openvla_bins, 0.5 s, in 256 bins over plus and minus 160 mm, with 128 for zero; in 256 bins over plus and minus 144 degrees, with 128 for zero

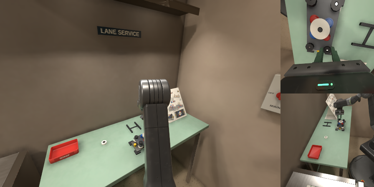R 79 272 819, 0 94 35, -72 -25 65, 25. Base. Camera 606, 0 -94 -35

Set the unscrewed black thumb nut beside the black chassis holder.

128 126 127 128 101 118 0 128 128 128
